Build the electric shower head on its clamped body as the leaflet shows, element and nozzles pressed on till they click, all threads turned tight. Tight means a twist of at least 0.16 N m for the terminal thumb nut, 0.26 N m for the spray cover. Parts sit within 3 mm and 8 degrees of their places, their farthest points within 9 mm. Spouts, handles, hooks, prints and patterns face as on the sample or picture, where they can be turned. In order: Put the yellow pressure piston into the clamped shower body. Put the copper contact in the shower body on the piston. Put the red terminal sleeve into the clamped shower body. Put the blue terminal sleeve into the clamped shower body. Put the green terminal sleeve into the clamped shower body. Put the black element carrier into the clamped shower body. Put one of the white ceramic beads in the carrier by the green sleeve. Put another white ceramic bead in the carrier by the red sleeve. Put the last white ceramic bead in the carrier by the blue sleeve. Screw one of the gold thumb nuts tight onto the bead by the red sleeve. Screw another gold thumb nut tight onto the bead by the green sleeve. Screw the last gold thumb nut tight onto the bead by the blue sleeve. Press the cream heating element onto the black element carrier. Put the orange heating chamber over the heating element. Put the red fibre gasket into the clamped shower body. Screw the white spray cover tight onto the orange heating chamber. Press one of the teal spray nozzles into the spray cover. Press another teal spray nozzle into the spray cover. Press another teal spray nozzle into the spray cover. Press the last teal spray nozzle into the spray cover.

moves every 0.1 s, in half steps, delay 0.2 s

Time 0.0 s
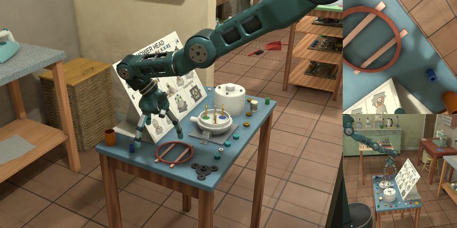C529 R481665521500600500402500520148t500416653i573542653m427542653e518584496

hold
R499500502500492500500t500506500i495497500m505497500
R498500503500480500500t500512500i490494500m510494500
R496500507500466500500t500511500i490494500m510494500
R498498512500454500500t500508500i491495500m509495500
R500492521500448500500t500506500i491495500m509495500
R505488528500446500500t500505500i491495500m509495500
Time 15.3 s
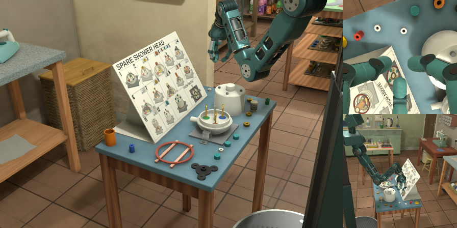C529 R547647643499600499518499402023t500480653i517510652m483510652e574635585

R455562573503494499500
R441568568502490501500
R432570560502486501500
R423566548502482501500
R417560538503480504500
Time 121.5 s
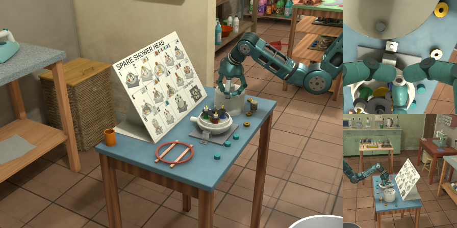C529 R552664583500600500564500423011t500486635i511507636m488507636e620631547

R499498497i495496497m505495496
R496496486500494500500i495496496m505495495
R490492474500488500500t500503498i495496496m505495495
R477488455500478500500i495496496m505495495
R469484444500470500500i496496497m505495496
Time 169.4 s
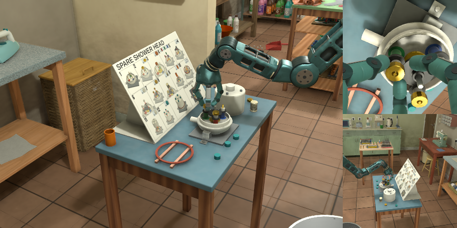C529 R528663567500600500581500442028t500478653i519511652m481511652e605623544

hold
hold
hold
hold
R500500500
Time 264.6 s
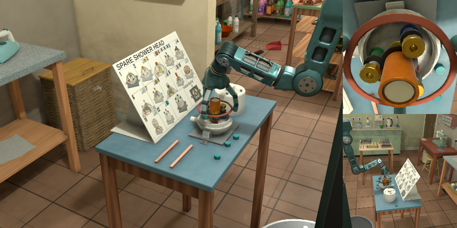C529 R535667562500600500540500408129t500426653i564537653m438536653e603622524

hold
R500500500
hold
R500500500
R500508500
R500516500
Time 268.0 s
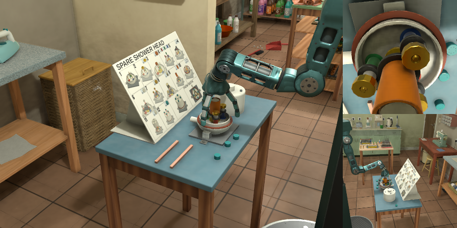C529 R535669562500600500540500408147t500418652i571541653m429541653e604622524

R500464516
R500476531499502498500
R503484553500506500500
R508490574500506500500
R516494591500506500500
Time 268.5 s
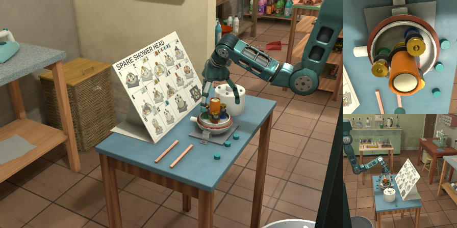C529 R536658569500600500538500408147t500418652i571541653m429541653e600621527

R526494596500508500500
R540496594
R550500591
R558504582502502499500
R561504572502504499500
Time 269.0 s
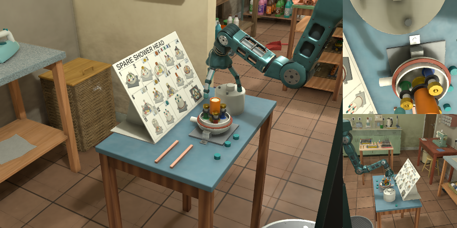C529 R544657593500600499534499406147t500418652i571541653m429541653e597619536

R552506558
R540510542501502502500
R522516523
R509520508
hold
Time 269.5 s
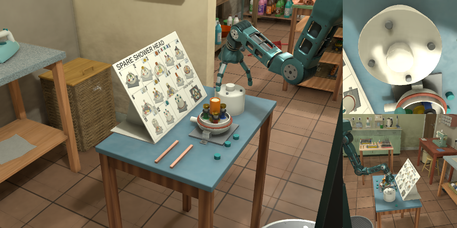C529 R556659607499600499532500405147t500418652i571541653m429541653e601619540

R500504500
hold
hold
R502508499
R502518499
R500530500
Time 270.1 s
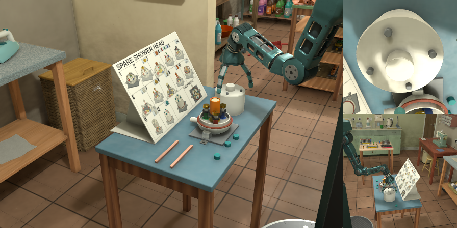C529 R556661608500600500532500405147t500418652i571541653m429541653e601619540

R500540500
R500544500
R500540500
R500530500
R500520500
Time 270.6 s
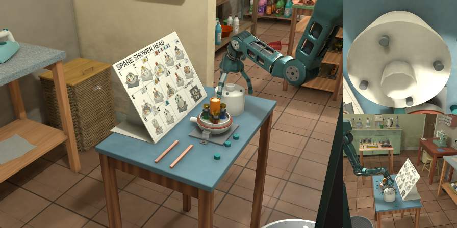C529 R556670608500600500532500405147t500418652i571541653m429541653e602619539

hold
R499502498
hold
R500500500
Rt500504500i498499500m502499500
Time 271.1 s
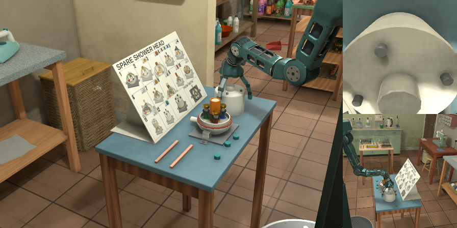C529 R556674607500600500532500405147t500418652i571541653m429541653e602620538

Rt500506500i496498500m504498500
Ri496498500m504498500
Rt500503500i496498500m504498500
Rt500502500i496498500m504498500
Rt500502500i496498500m504498500
Rt500502500i497498500m503498500
Rt500503500i497498500m503498500
Rt500503500i497498500m503498500
Rt500503500i497498500m503498500
Rt500503500i497498500m504498500
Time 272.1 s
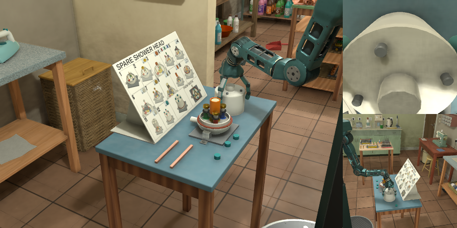C529 R556674607500600500532500405123t500429652i560535653m440535653e602620538

Rt500502501i496498501
Rt500509501i487492501m513492501
Rt500517501i477487501m523487501
Rt500519501i475485500m526485500
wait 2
R500486500
R500472497
R493452485
R487438469
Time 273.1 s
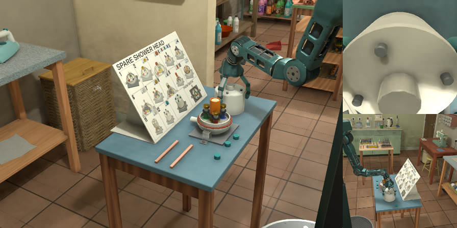C529 R556671607500600500532500405119t500431653i559534653m441534653e602620538

R480426451502498499500
R474422438
R473416434499496498500
R476412437497496500500
R474414438497496500500
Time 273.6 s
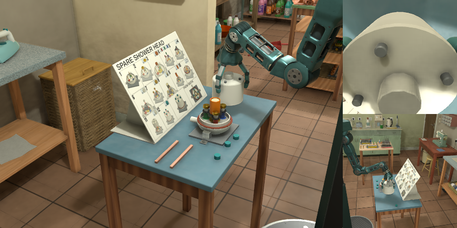C529 R551652594500600501533501406119t500431653i559534653m441534653e601620535

R470422434
R461438423
R455460412499502498500
R453482414500504500500
R458498425500504500500
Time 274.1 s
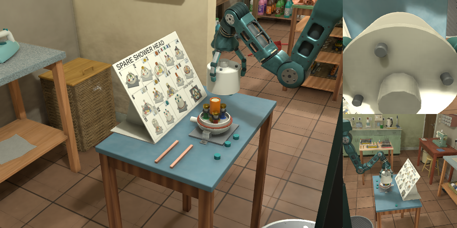C529 R542635575500600500535500406119t500431653i559534653m441534653e593618533

R472510448
R483522470497502500500
R493540488
R499556498
R503566500
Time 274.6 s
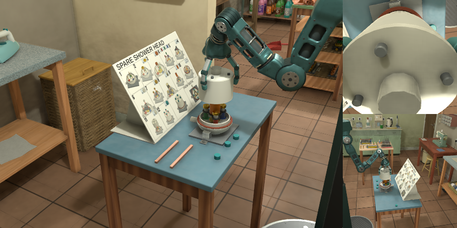C529 R535639563501600500532500405119t500431653i559534653m441534653e592619528

R502570499
R500556500
R500536500
R500516500
hold
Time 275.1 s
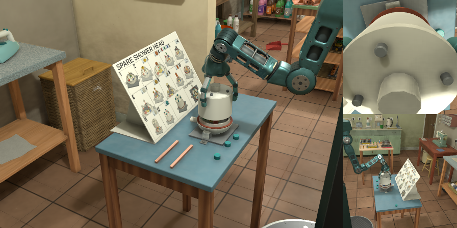C529 R535654563501600499532499405119t500431653i559534653m441534653e598621526

hold
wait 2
R500504500
R501510502501502502500
R501514502
R500514500500500500500
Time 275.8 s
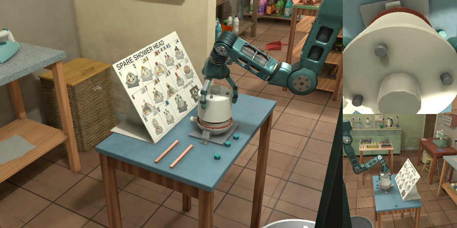C529 R535656563500600500532500405119t500431653i559534653m441534653e599621526

R502512499
R502510499
R498506501
R498508501500508500500
R498506501500536500500
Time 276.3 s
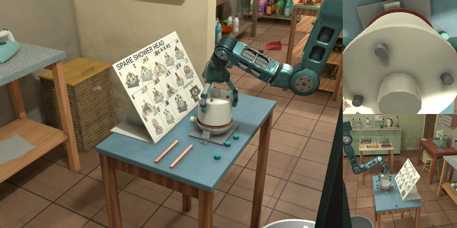C529 R535659563500600500532500405119t500431653i559534653m441534653e600621525

R498506501499566498500
R498504501499582498500
R498504501502580499500
R498502501502552499500
hold
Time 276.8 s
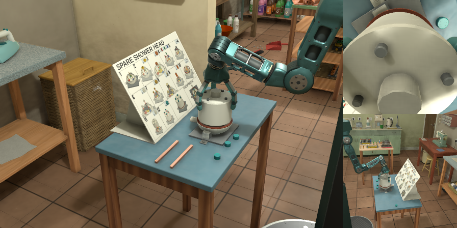C529 R535659563500600500492500400119t500431653i559534653m441534653e594620527

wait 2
R498504501t500509501i487492501m513493501
Rt500501500i500500501m500500501
Rt500499500i501500500m499500500
Rt500499500i501501500m499501500
R500502500t500498500i501501500m499501500
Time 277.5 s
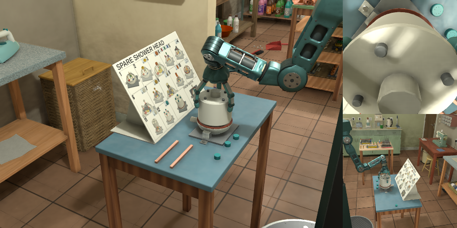C529 R535659563500600500470500405122t500430653i561535653m440535653e591619527

Rt500497500i501501500m498501500
Rt500492500i507504500m493504500
Ri506503500
Rt500496500
hold
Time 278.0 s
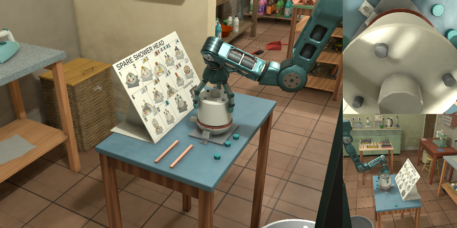C529 R535659563500600500470500405135t500423653i566538653m435538653e591619527

hold
hold
R500494500500498500500
R500486500500492500500
R500470500500482500500
R500454500500474500500
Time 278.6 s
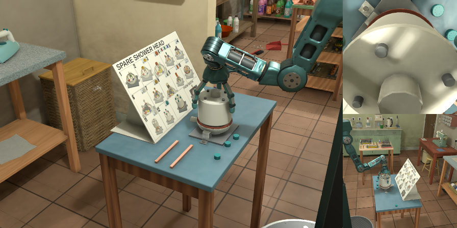C529 R535658563500600500471500404140t500421653i568539653m432539653e591619527

R503448500500470500500
R507454499500472500500
R519468497500478500500
R537484495499484498500
R550496494499488498500
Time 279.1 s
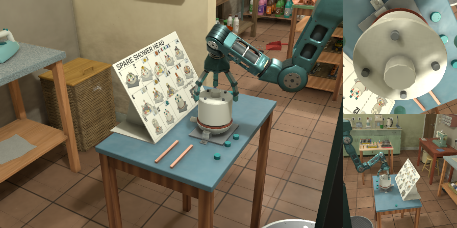C529 R536647563500600501494501400140t500421653i568539653m432539653e592619527

R553502495500490500500
R540508495500492500500
R521516498
R506516500
R500510500
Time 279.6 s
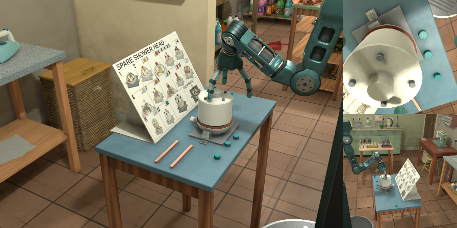C529 R548647561500600500504500400140t500421653i568539653m432539653e603622524

hold
hold
hold
R491500502
R482502507
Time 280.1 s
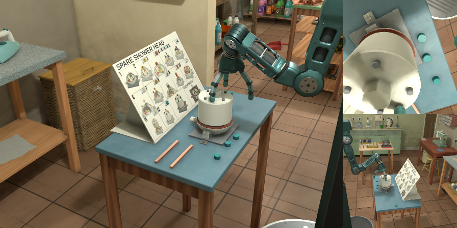C529 R548649561500600500504500400140t500421653i568539653m432539653e604622524

R472504516
R465502527
R466502544
R473502562
R493500569
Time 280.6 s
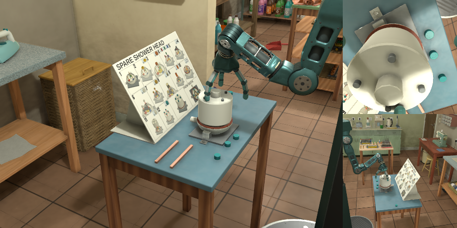C529 R542649566500600500504500400140t500421653i568539653m432539653e597620528

R510500568
R530500561
R545500551
R560500533
R567502517
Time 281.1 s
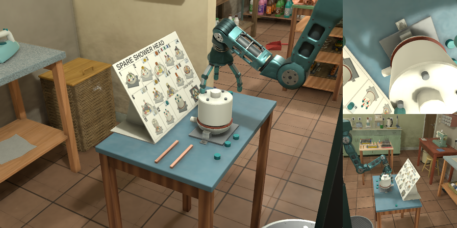C529 R543649583500600500504500400141t500421653i568539653m431540652e595619533

R569502495m502499500
R564500477
R555500459
R543500445
R524502435
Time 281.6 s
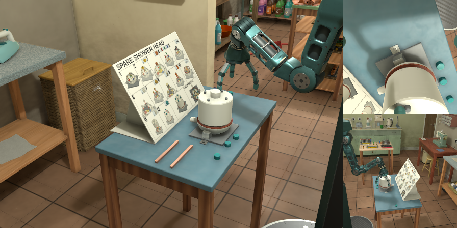C529 R560650583500600500504500400140t500421653i568539653m433539652e608622527

R504502431
R483502433m499500500
R465502440
R450502453
R439502468
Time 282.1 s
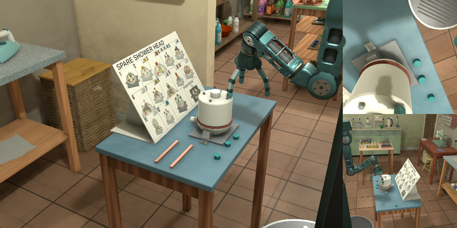C529 R563650566500600501504501400140t500421653i568539653m433539652e614623521

R433502489
R431502508m499500501
R437502527
R445502544
R462502558
